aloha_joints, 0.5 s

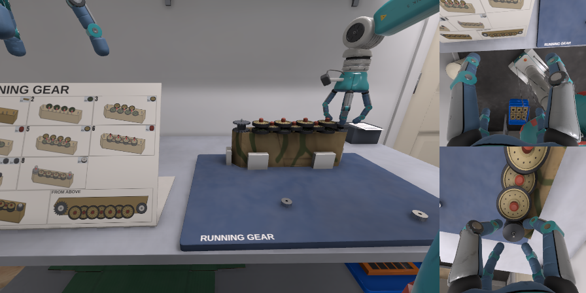R joints 46 115 -73 88 -64 67 -125, 285 -685 965, 0 1 -100, 27 -96 0, 49, tips 0 -31 123, 31 0 123, 0 31 123, -31 0 123. L joints 110 19 -71 75 -73 96 -10, 415 -52 1112, 0 0 -100, 0 -100 0, 126, tips 0 73 123, 73 0 123, 0 -73 123, -73 0 123. Torso joints 446. Base. Head -43 21. Camera 145 -63 1078, 68 -64 -36, -68 -73 0
[1.912, 0.333, -1.231, 1.306, -1.277, 1.683, -0.172, 1.00, 0.000, 0.073, 0.123, 0.073, 0.000, 0.123, 0.000, -0.073, 0.123, -0.073, 0.000, 0.123, 0.811, 2.015, -1.278, 1.534, -1.110, 1.170, -2.177, 0.39, 0.000, -0.031, 0.123, 0.031, 0.000, 0.123, 0.000, 0.031, 0.123, -0.031, 0.000, 0.123, 0.446, 0.000, 0.000, 0.000, -0.749, 0.366]

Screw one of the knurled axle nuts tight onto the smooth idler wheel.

[1.914, 0.332, -1.231, 1.301, -1.275, 1.686, -0.175, 1.00, 0.000, 0.073, 0.123, 0.073, 0.000, 0.123, 0.000, -0.073, 0.123, -0.073, 0.000, 0.123, 0.853, 2.226, -1.391, 1.839, -1.112, 1.056, -2.101, 0.28, 0.000, -0.024, 0.123, 0.024, 0.000, 0.123, 0.000, 0.024, 0.123, -0.024, 0.000, 0.123, 0.445, 0.000, 0.000, 0.000, -0.749, 0.366]
